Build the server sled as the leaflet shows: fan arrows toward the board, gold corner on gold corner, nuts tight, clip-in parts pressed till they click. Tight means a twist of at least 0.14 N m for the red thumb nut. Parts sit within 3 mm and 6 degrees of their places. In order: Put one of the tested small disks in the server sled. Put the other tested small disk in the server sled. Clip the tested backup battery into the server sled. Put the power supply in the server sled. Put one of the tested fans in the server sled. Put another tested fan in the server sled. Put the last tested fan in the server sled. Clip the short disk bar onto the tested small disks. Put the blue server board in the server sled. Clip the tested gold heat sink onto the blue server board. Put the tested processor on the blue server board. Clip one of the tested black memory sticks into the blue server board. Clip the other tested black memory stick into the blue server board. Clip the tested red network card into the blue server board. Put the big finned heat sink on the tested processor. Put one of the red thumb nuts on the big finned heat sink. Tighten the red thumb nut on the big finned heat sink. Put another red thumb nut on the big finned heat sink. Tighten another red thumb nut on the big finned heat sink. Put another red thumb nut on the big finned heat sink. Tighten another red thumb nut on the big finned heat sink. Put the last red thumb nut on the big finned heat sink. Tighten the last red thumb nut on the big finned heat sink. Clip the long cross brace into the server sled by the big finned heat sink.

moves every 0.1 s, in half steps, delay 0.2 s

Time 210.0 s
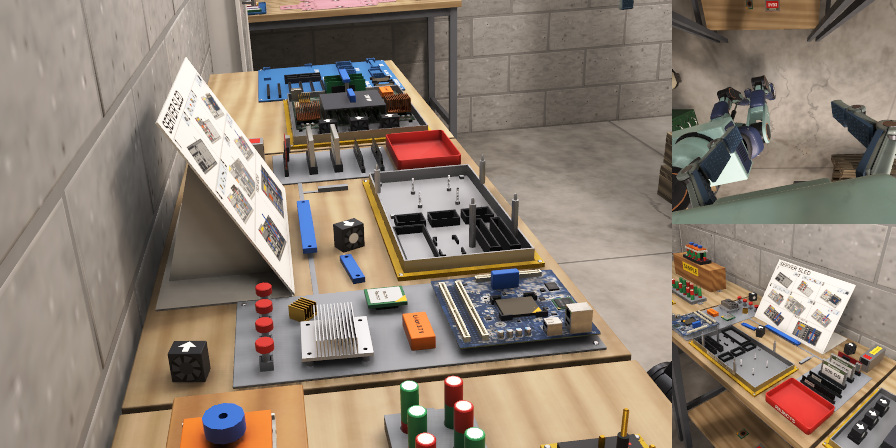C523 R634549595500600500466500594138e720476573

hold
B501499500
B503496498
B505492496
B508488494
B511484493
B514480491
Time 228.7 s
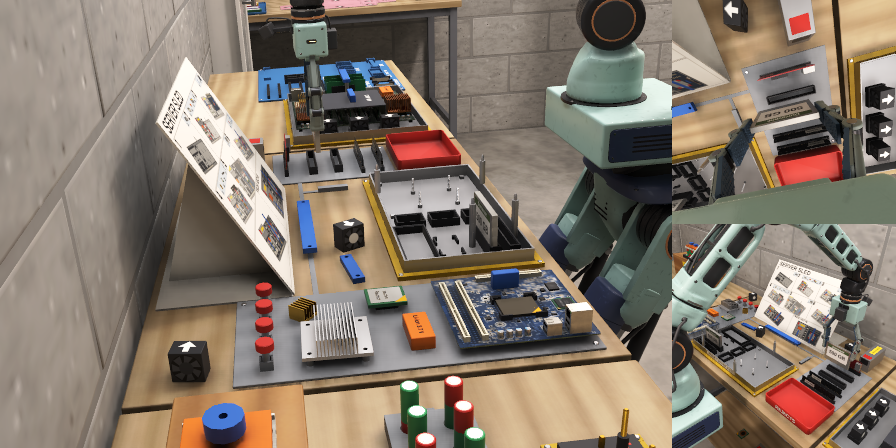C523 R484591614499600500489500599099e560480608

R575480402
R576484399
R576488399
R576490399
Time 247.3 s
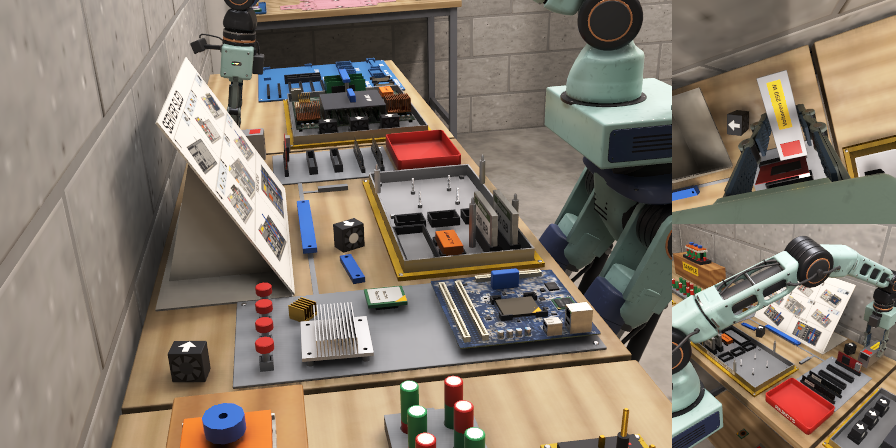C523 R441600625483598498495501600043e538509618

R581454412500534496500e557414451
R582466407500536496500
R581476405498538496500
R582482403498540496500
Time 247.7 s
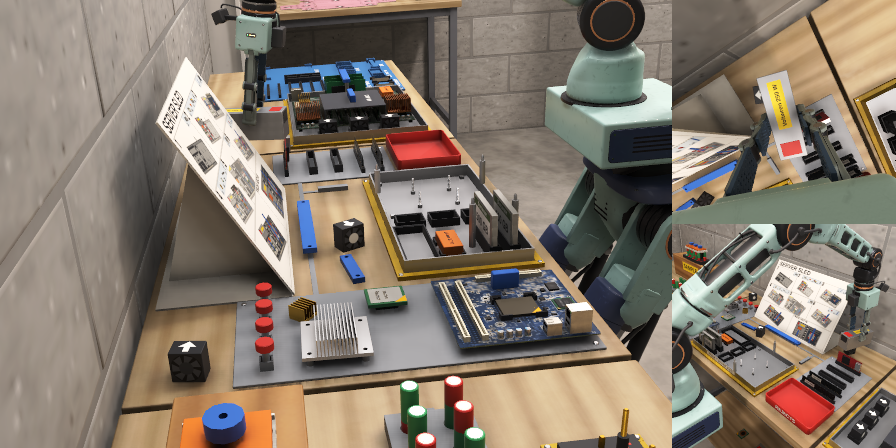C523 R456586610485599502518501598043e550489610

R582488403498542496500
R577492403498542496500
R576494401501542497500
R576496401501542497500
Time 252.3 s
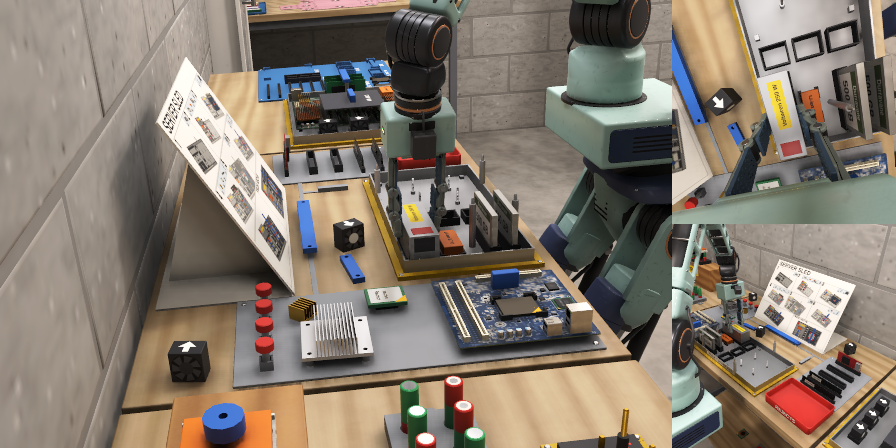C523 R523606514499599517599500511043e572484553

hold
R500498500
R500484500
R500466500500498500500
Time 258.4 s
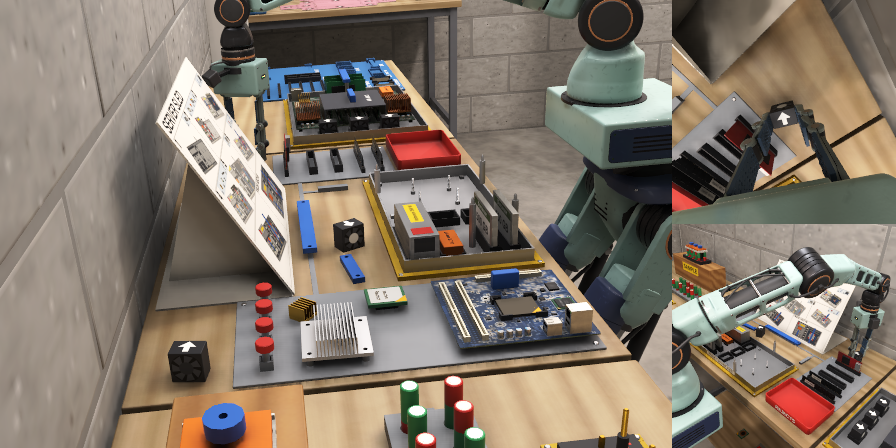C523 R448609616500600499405500531039e534518619

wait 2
R500484500500504500500
R503468497500508500500
R517452479500522500500
R537446460502540499500
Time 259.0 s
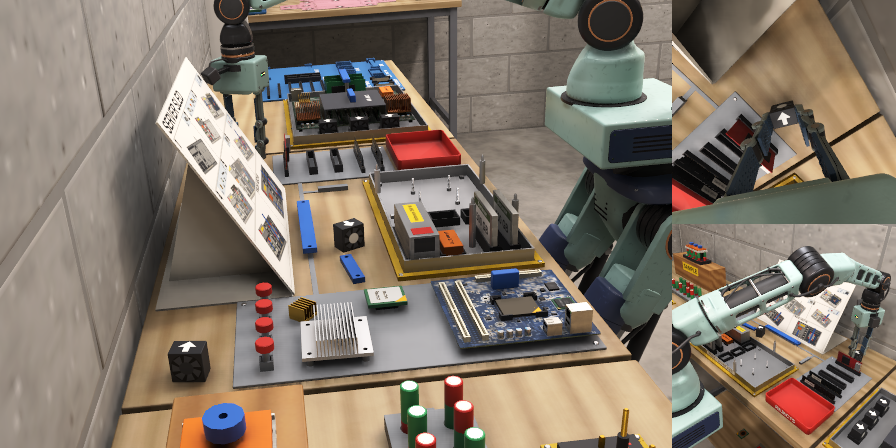C523 R448606616500600499406500533039e534518618

R557448440502556499500e543414483
R571458423500568500500
R577470418499576498500
R580478414499582498500
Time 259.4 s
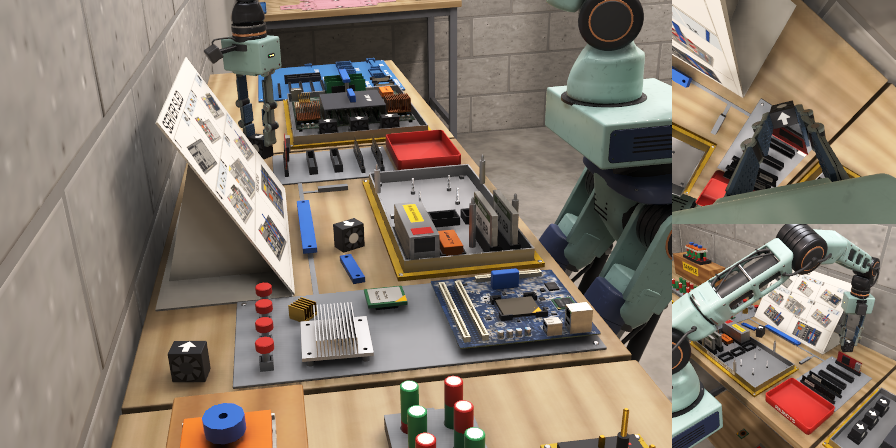C523 R458596606499600500422499562039e541504616

R580484414499586498500
R579486417497588499500
R577490418497590499500
R578492420499590498500
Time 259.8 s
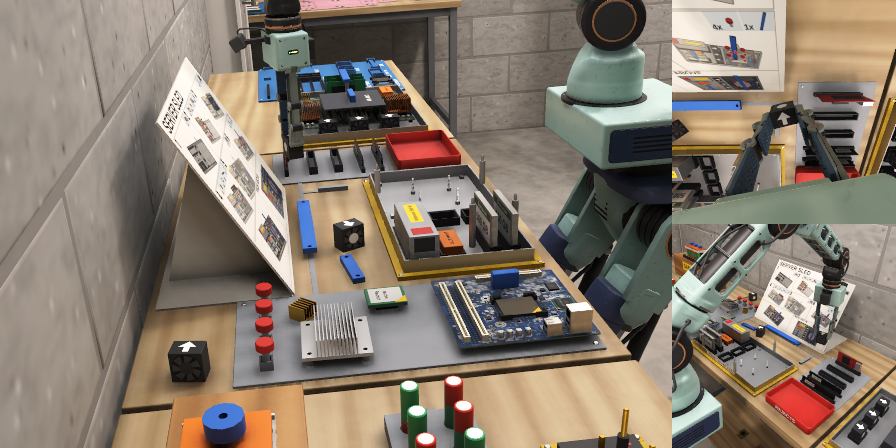C523 R475591587499600500473499596039e553486606

R579494417499590498500
R579496417500590500500
R579500417500590500500
R581504416499588498500
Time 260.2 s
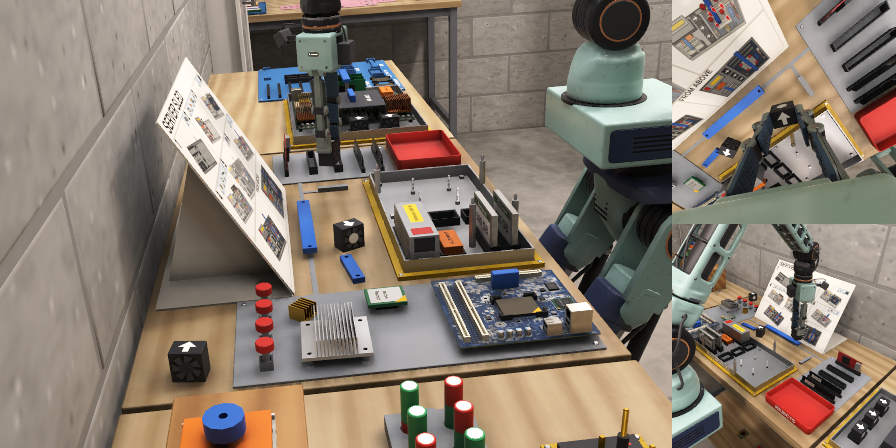C523 R490590572500600500531500595039e564476594

R583510415499584498500
R580516419500578500500
R574528426500570500500
R566538436499560498500
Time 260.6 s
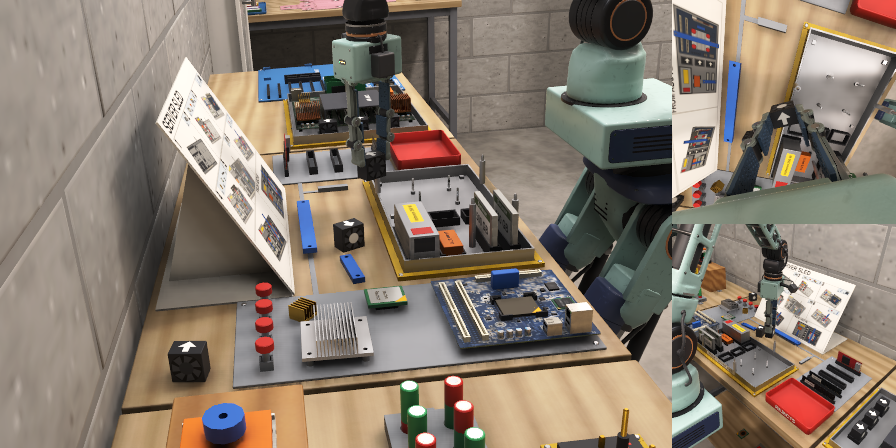C523 R510591551500600500586500551039e574471584

R543546459499544498500
R520542480498526501500
R508526492498512501500
R502508499500504500500
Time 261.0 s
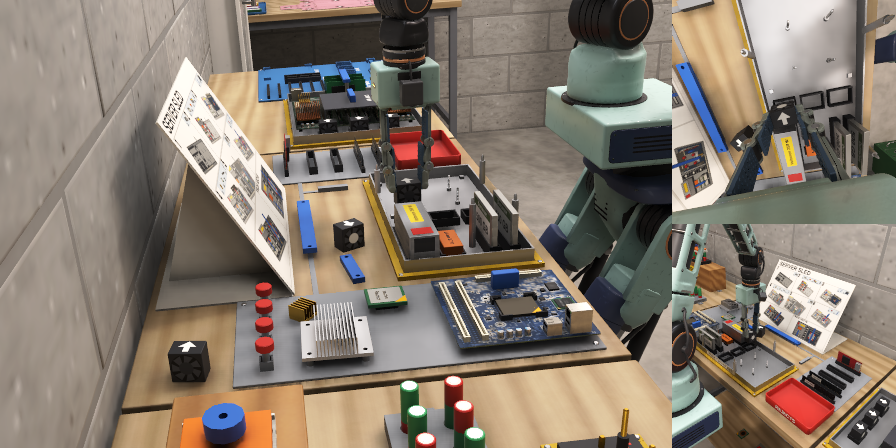C523 R522600540500600501599500514039e578471576

hold
hold
R500500500
R500504500
R499510498
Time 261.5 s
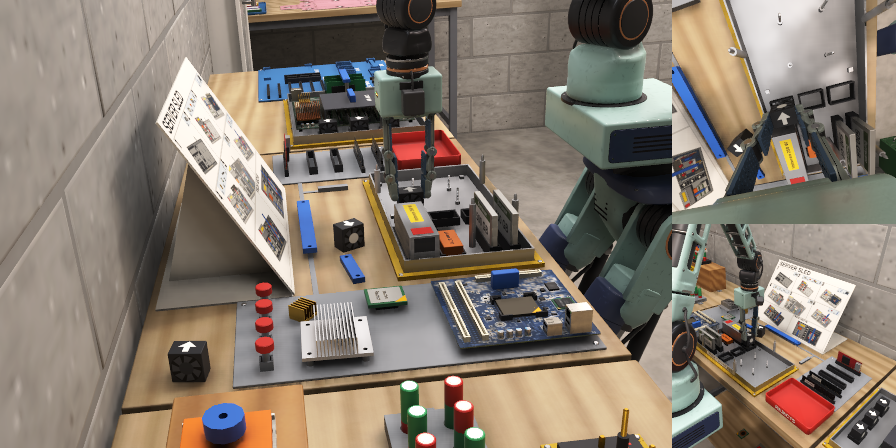C523 R523602539500600500599500510039e577472574

R499512498
R500510500
R501510502
R500512500
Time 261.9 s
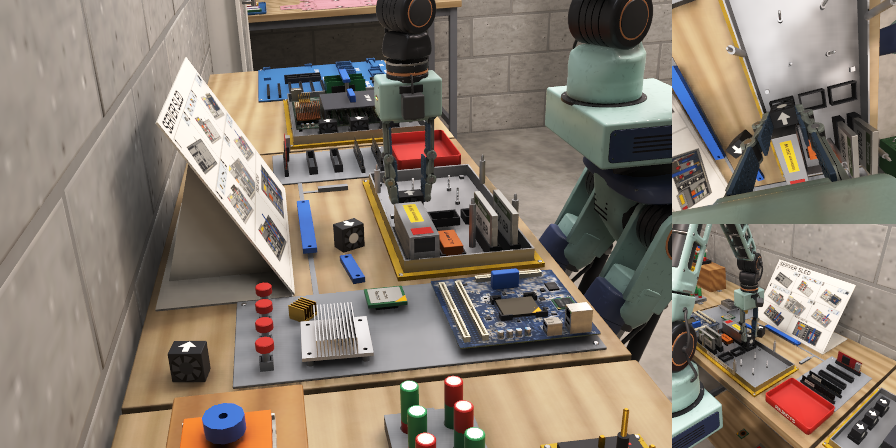C523 R523603539500600500599500510039e576473573

R500512500
R500512500
R500510500e489504505
R500508500
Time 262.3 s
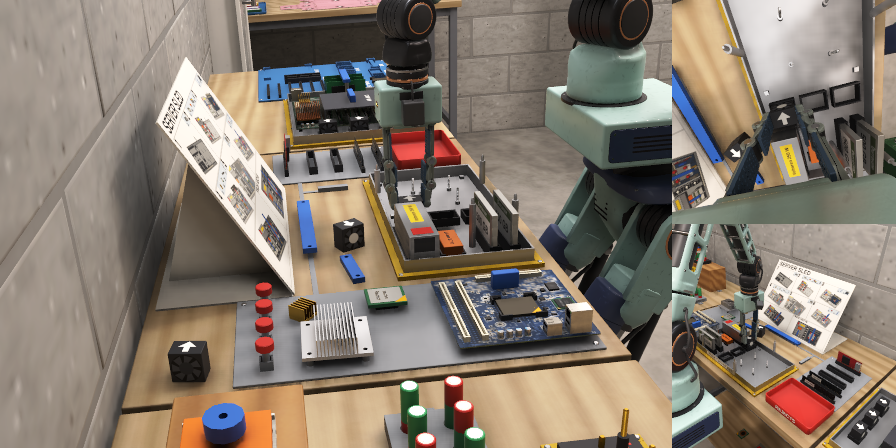C523 R523606539500600500599500510039e575473573

hold
hold
R500500500500500500510
hold
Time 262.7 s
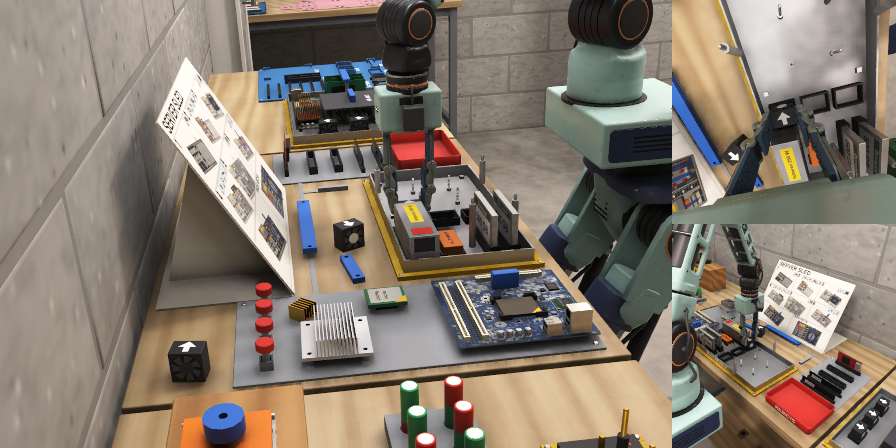C523 R523608539500600500599500511039e573474573

hold
hold
hold
R500484500
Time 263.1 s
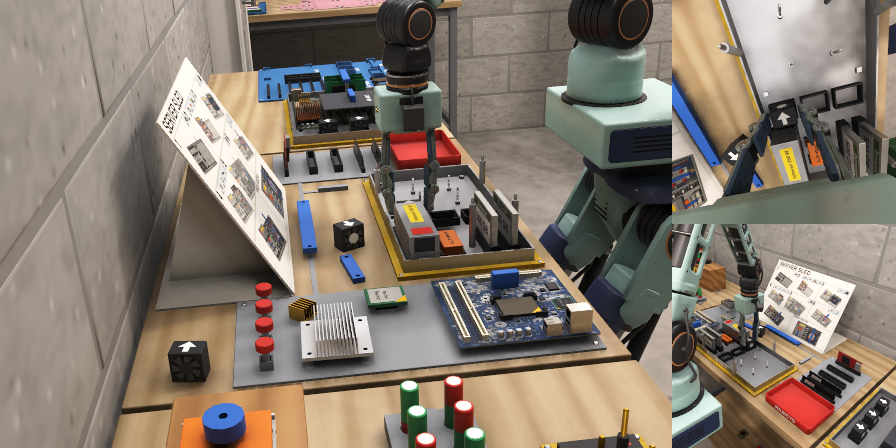C523 R523608539500600500599500511049e573474573

R499466498
R484446489500492500500
R464438479500480500510
R436452465500468500500
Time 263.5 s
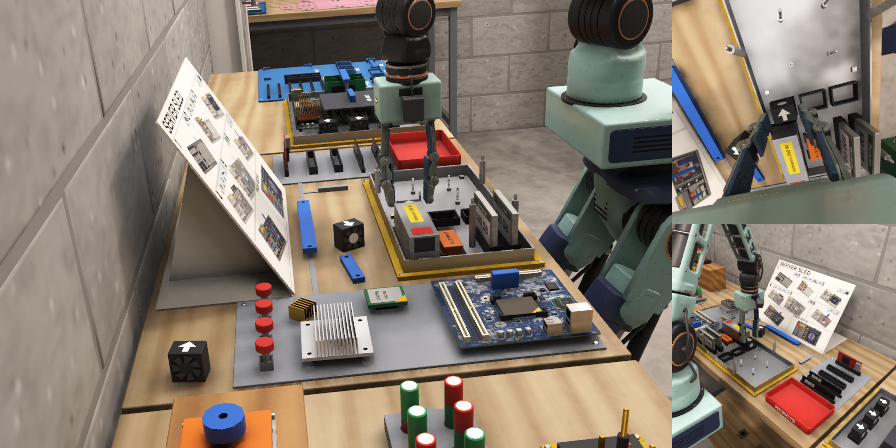C523 R522604539500600500599500510049e575473574

R417476451500460500500
R410506445499458498500
R422528451500464500500
R447540469498474501500
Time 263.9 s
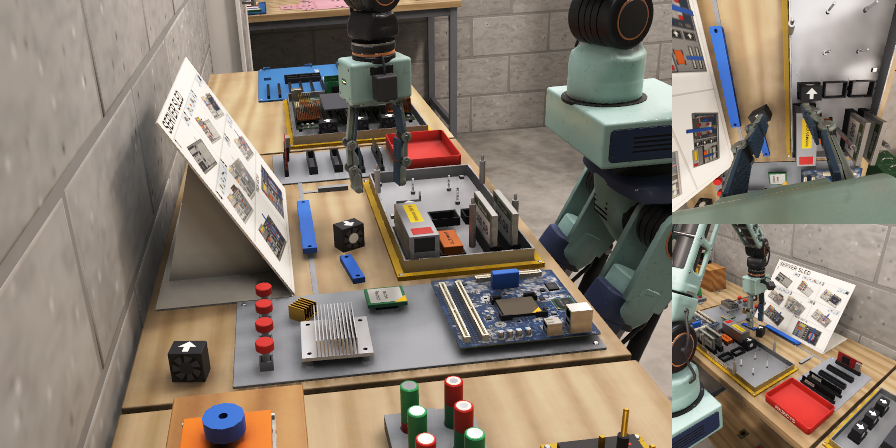C523 R508594530500600500593500536059e571476573

R473542483498484501500
R489528494499492503500
hold
hold
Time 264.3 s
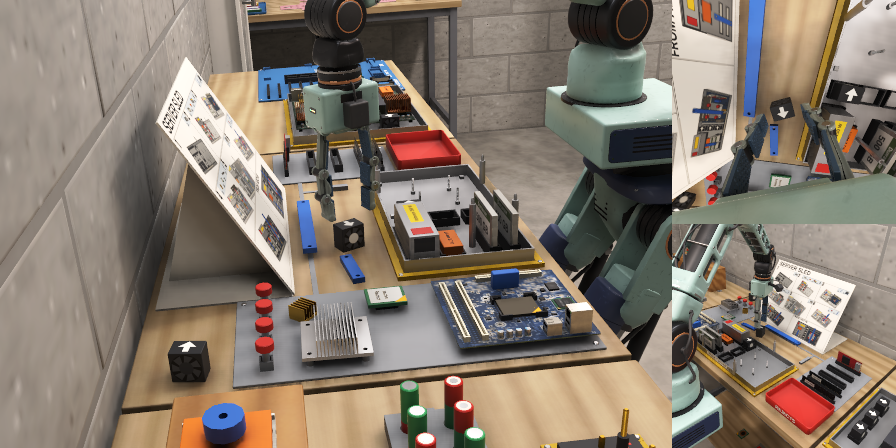C523 R498602524501600500586499551059e559486568

R501500502
hold
hold
R500510500
R500520500
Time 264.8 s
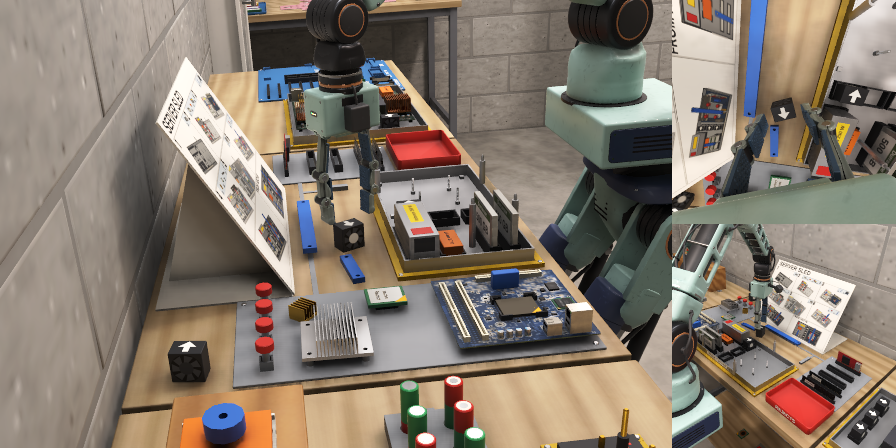C523 R498603524500600500585500552059e559487568

R500524500
R500520500
R500516500
R500512500
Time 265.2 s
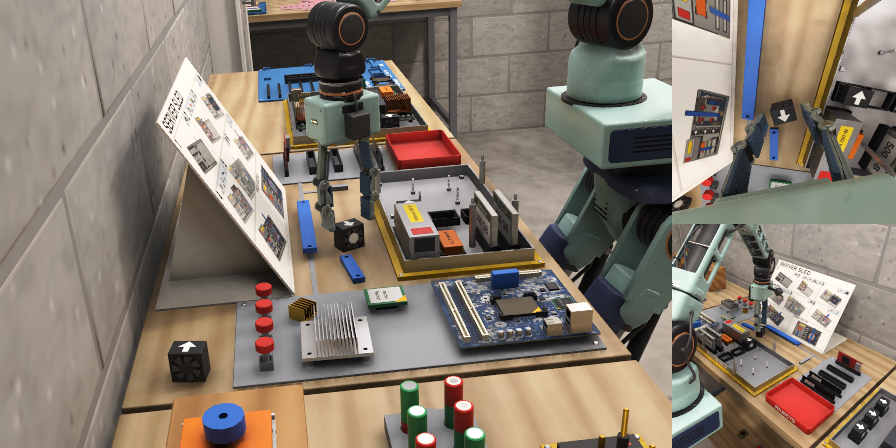C523 R498606524500600500585500552059e558488567

R500506500
hold
R500500500500500500473
hold
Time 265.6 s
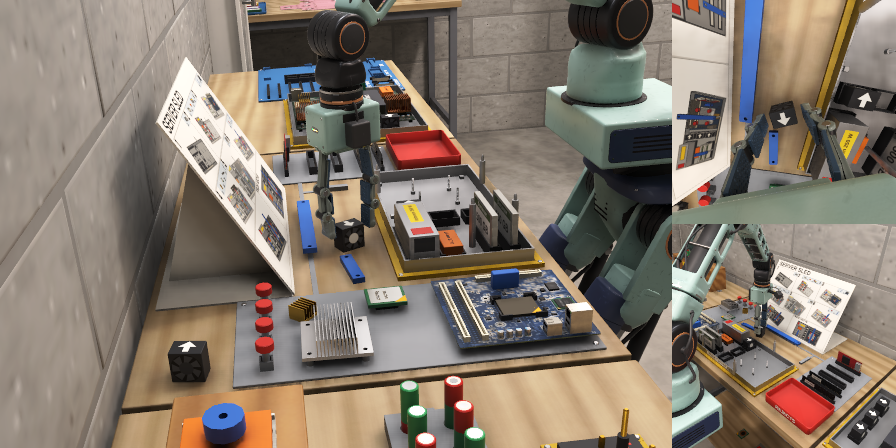C523 R498609524500600500585500552059e557489567

hold
hold
hold
hold
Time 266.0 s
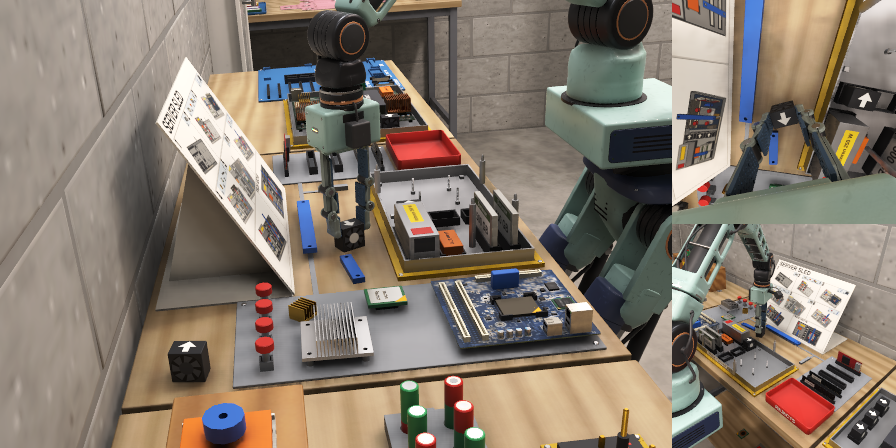C523 R498609524500600500585500552040e557489567

hold
R500500500500500500490
hold
hold
hold
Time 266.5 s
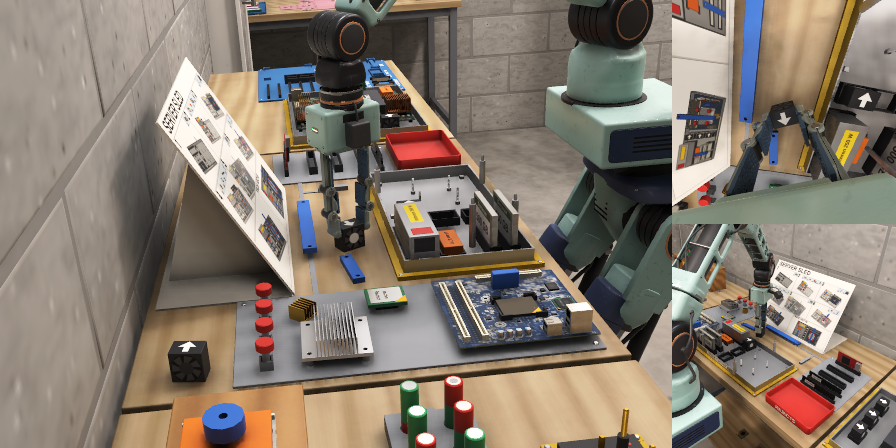C523 R498609524500600500585500552039e557489567

hold
R503480501500490500500
R505460502500476500500
R523442507500452500500
R541436513500430500500
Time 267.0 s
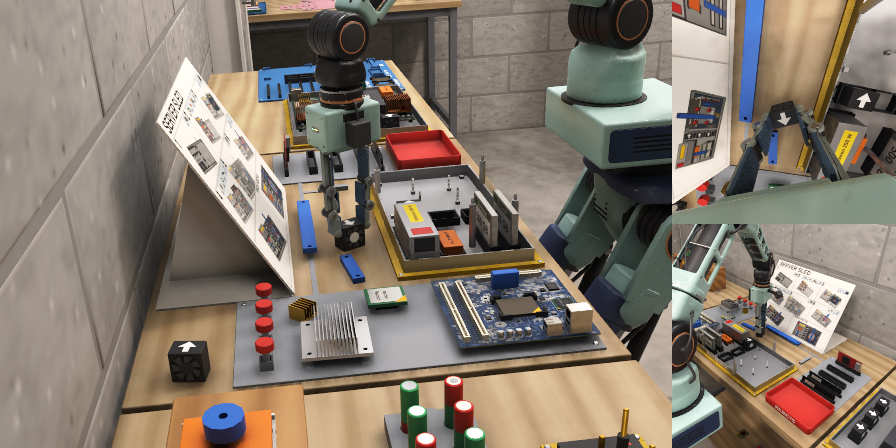C523 R498608524500600500584500554039e557488567

R557440521500414500500
R565452524501406497500
R567466523501404497500e537462549
R569474522501404497500
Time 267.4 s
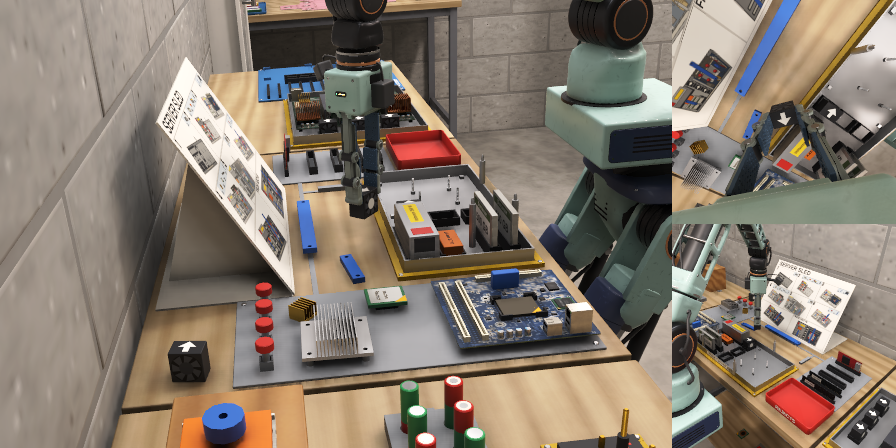C523 R506595527499600499549501587039e565479575

R570482524501404497500
R571488523502404499500
R571496523502404499500
R571502523501402497500
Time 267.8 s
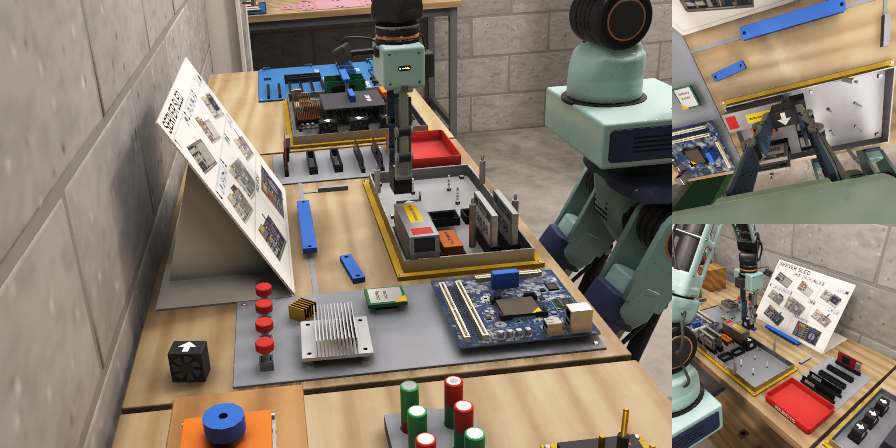C523 R521588532500600499479501598039e574471585

R572510525501404497500
R572520525500404500500
R571536523500406500500
R562548521501414497500
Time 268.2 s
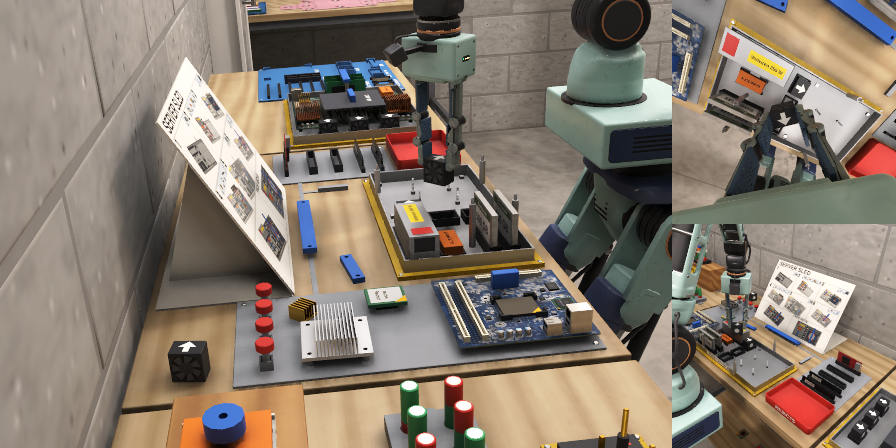C523 R536589538500600500419500559039e583466590

R541554515501432497500
R520548506499456498500e465514505
R509528500500478500500e473510503
R503508501500492500500
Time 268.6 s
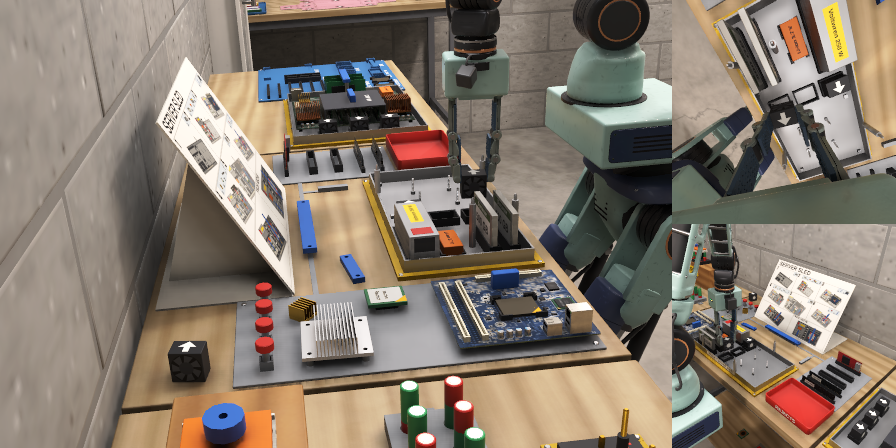C523 R549598542500600500400500500039e585465592

hold
R500500500
hold
R500506500500502500500
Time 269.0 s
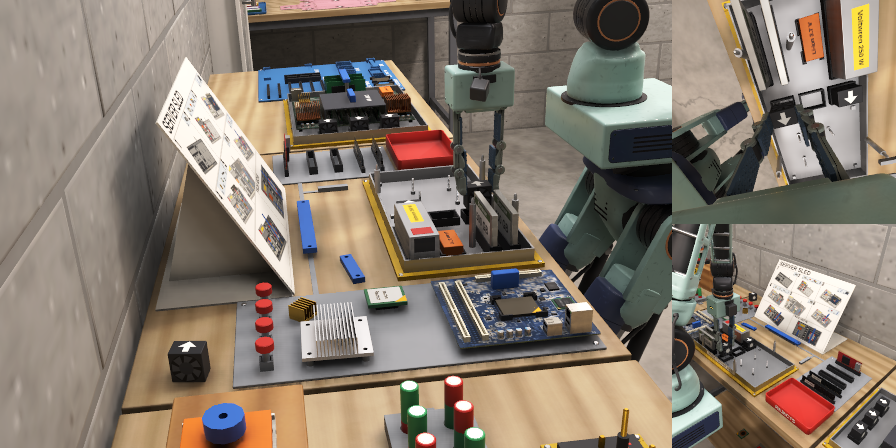C523 R550602542500600499401500489039e581466593

R500510500498502501500
R500510500
R500510500
R499512498
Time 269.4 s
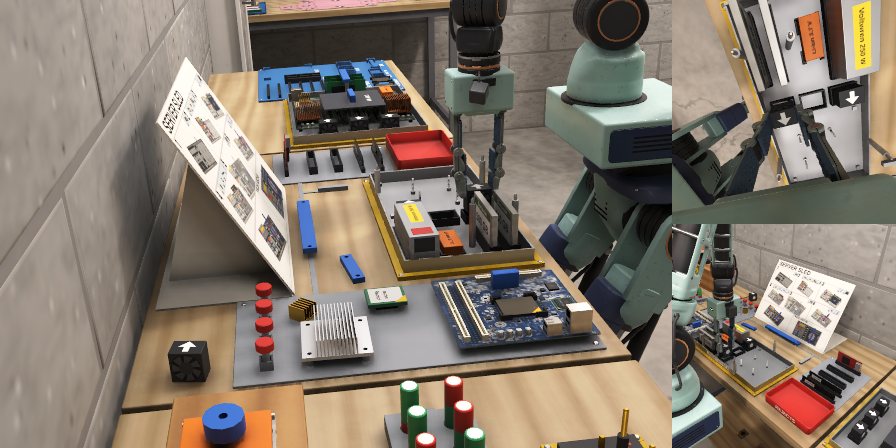C523 R550604542500600499400500490039e580467592

R498512501
R500510500
R500510500
R500512500
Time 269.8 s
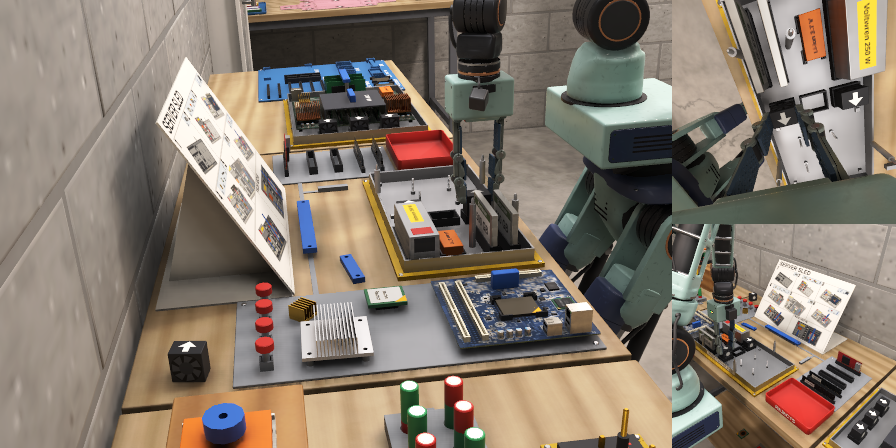C523 R550606542500600499400500490039e578468592

R500510500
hold
hold
R500500500
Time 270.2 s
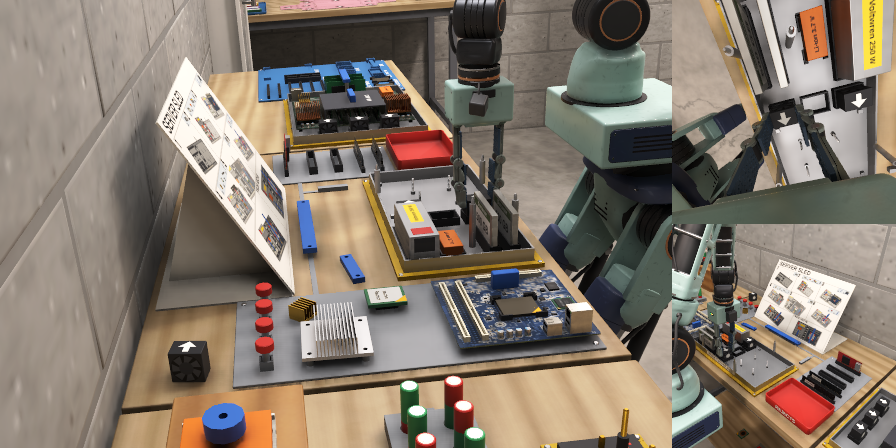C523 R550608542500600499400500490039e577469591

hold
hold
hold
R500500500500500500510
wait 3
R500496500
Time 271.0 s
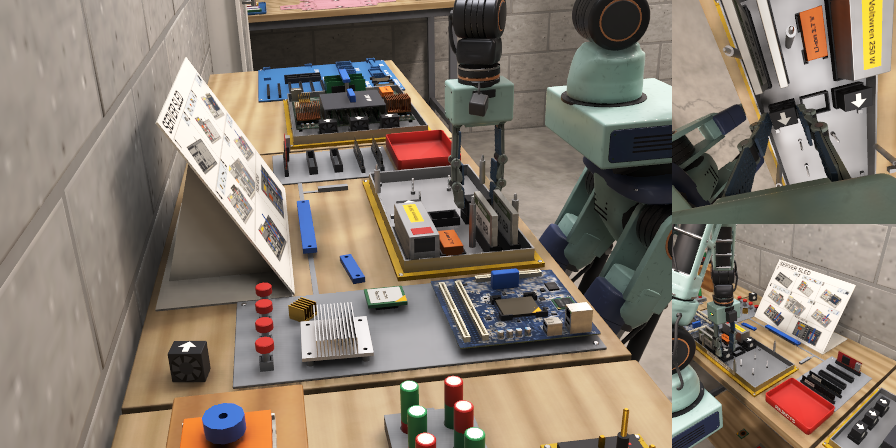C523 R550608542500600499400500490049e577469591

R500478500
R500454500
R498430501
R500418500
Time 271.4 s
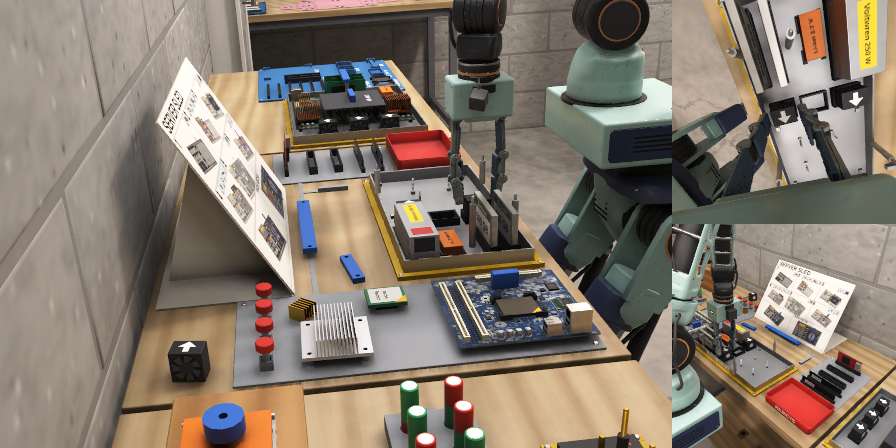C523 R550604542500600499400500490049e578468592

R500420500
R500434500
R500464500
R500490500
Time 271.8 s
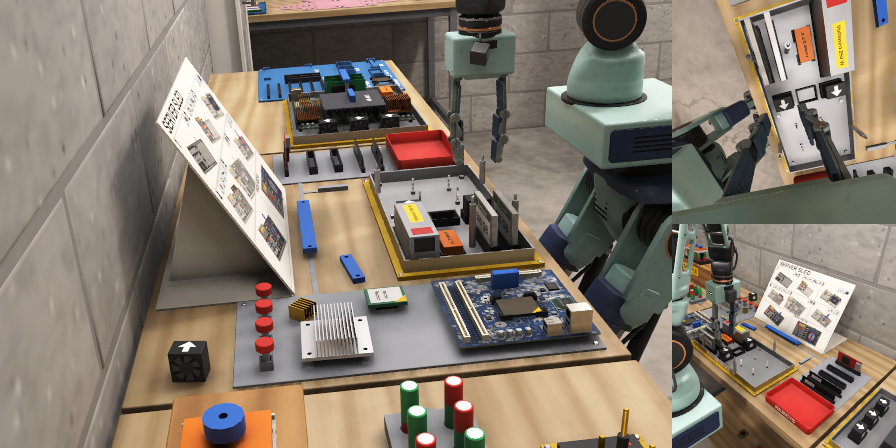C523 R550588542499600498401499490049e594462595

hold
R500500500
hold
B500502500
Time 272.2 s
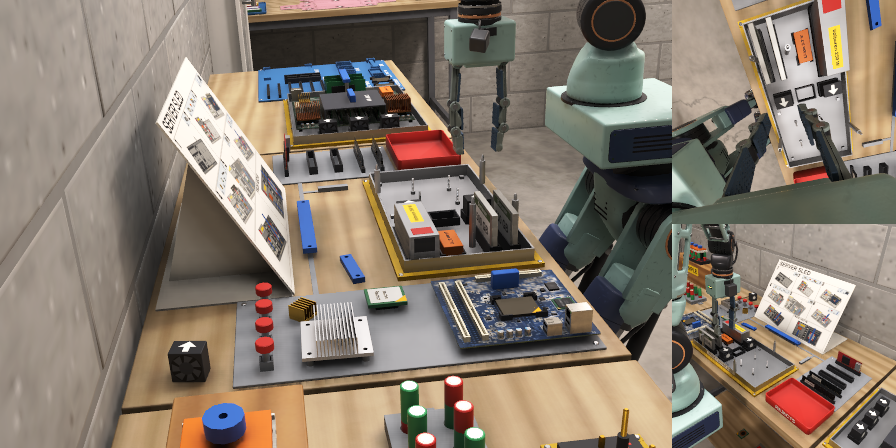C523 R550585542500600498401500490049e598461594

B500505500
B500509500
B500512500
B500516500
B500519500
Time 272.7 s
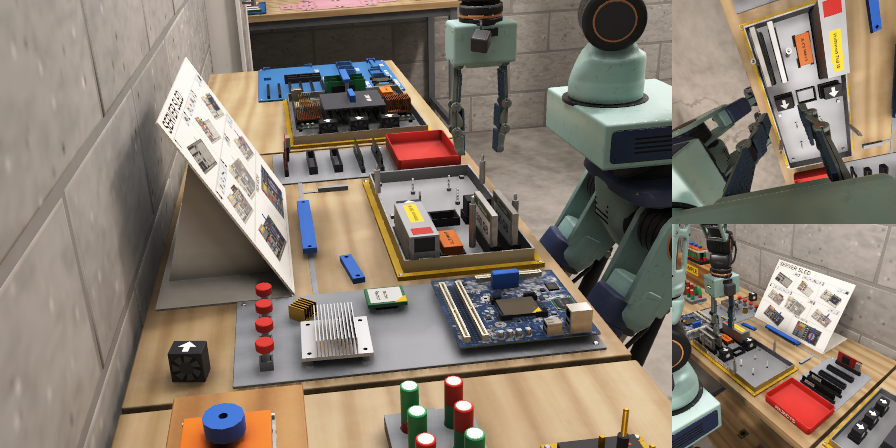C523 R551585540500600498401500490049e598461592

B500522500
B500524500
B500527500
B499530500
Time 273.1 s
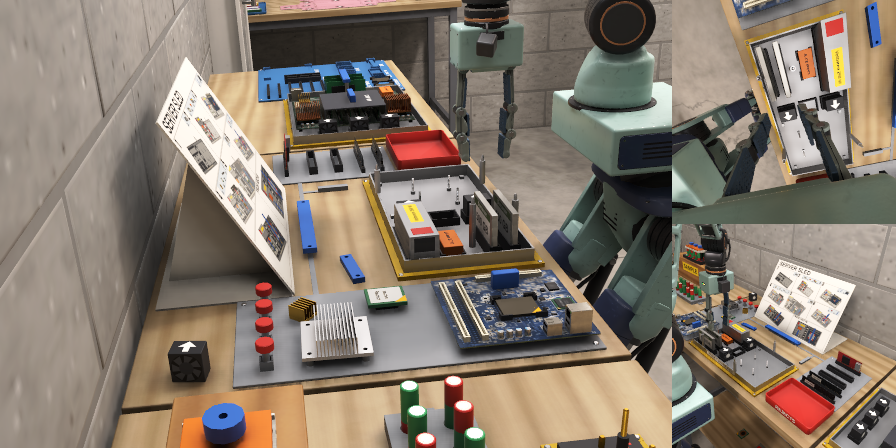C523 R551585532500600498401500490049e599461584

B499532500
B500534500
B500535500
B500537500
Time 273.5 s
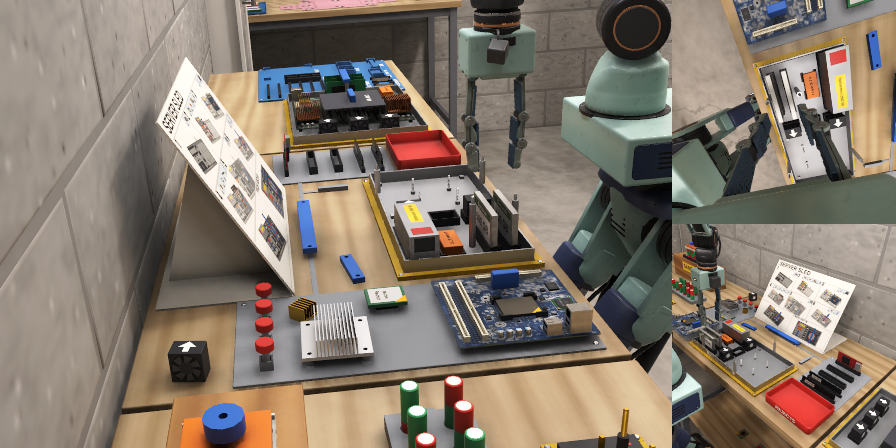C523 R553585520500600498401500490049e601461572

B500538501
B500538501
B500539500
B500538500
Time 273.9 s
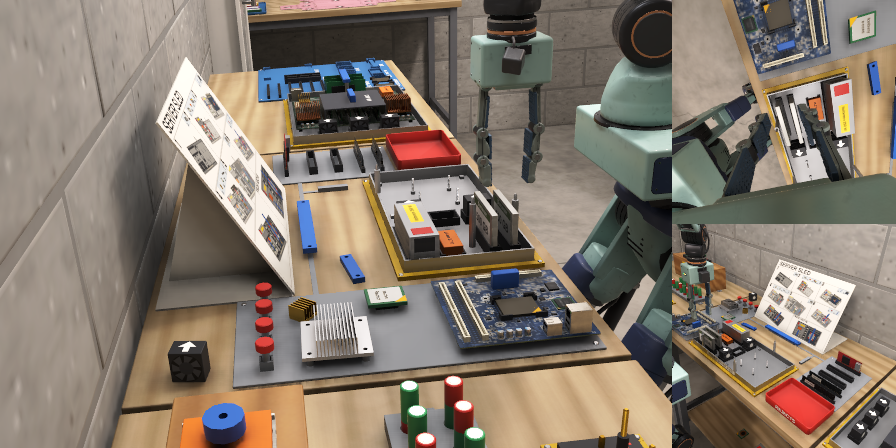C523 R555585504500600498401500490049e602461556

B499538500
B499538500
B500537500
B500536500
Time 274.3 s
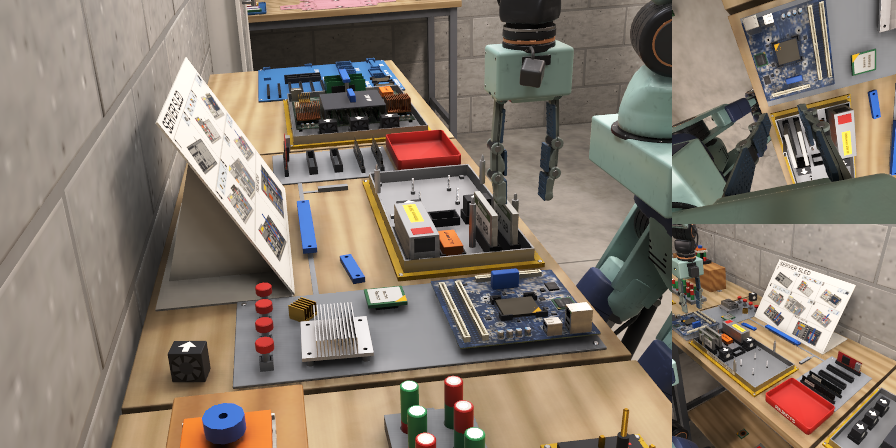C523 R556585489500600498401500490049e604461539

B500534500
B500533500
B500531500
B500528500
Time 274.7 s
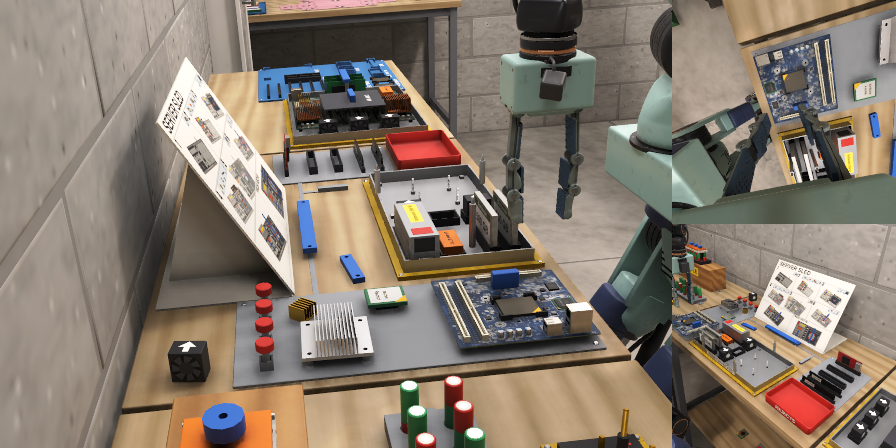C523 R558585473500600498401500490049e606461523

B500526500
B500523500
B499520500
B499517500
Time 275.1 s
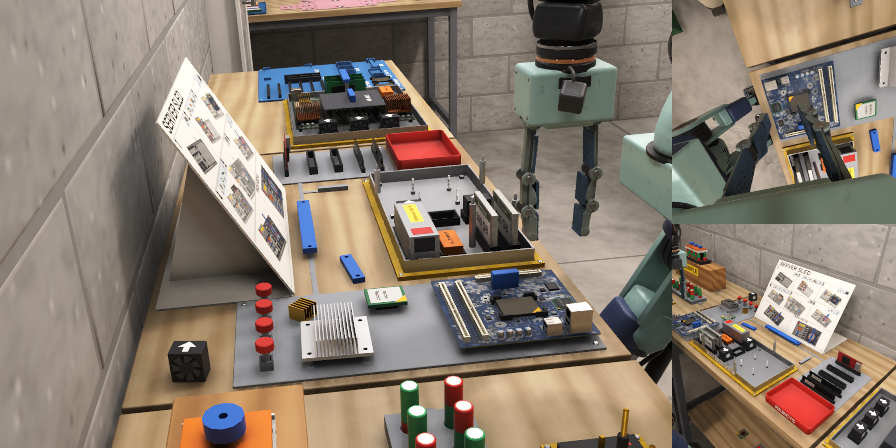C523 R560585459500600499401500490049e608461511

B500514500
B500510500
B500507500
hold
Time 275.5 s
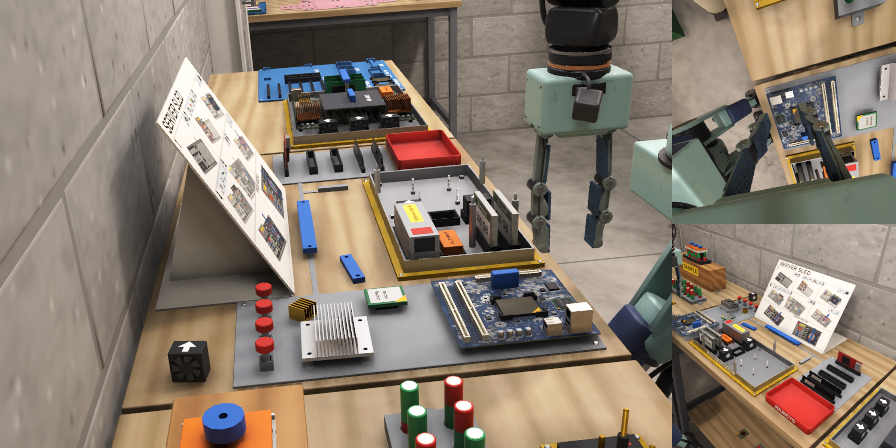C523 R561585451500600499401500490049e609461503

hold
hold
hold
hold
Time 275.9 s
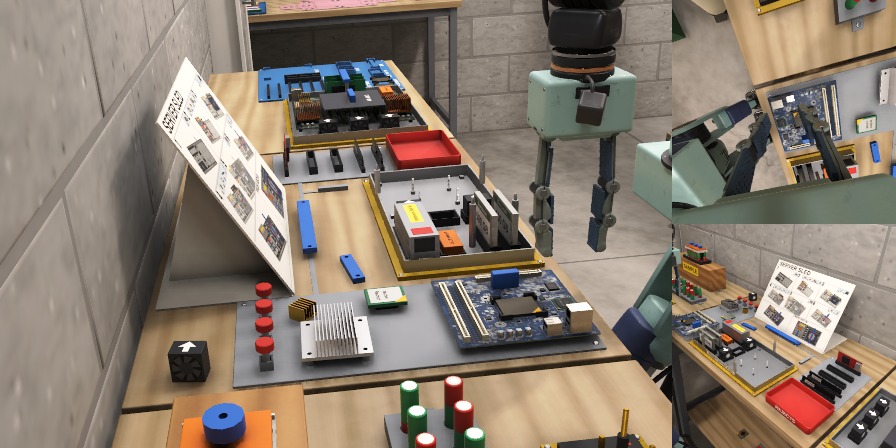C523 R561585449500600499401500490049e609461501

R473500499501508502500
R444502496501518502500
R418506492499530503500
R399506490499538507500
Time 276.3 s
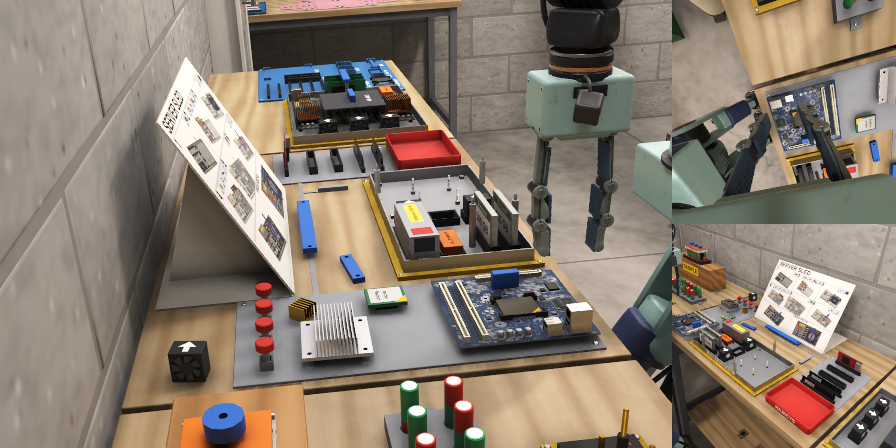C523 R561585449500600499400500490049e607462502

R389506490499546507500
R384508490499552507500
R380508491498556510500
R382506490497558512500
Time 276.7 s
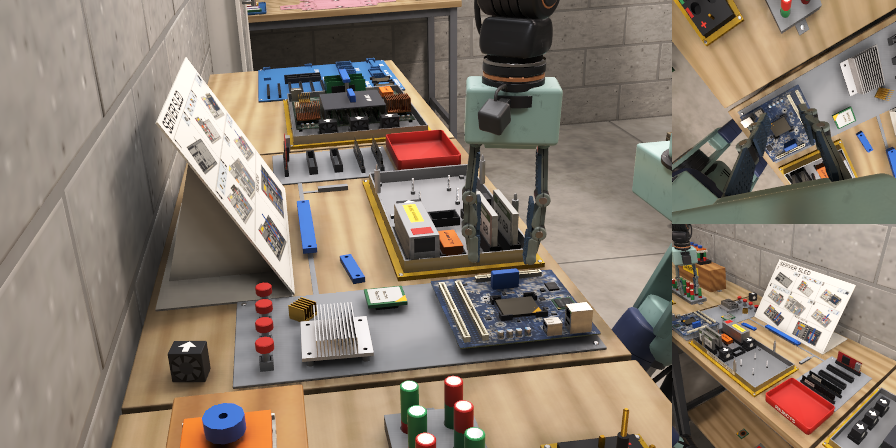C523 R541586447497600499401497515049e591467501

R382504490495560513500
R381502489494560511500
R380502489492560512500
R380504489492562512500
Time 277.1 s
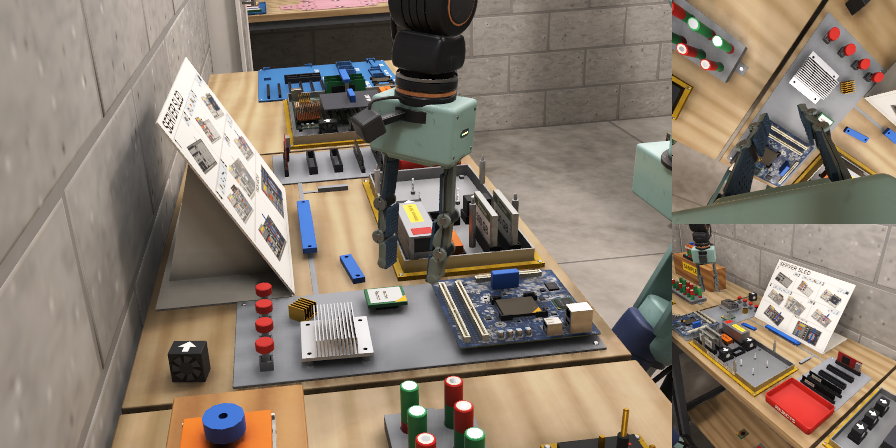C523 R513588445490599500420492559049e577475496

R382506490490560513500
R381510489490558513500
R380516489490554511500
R386522489490550511500
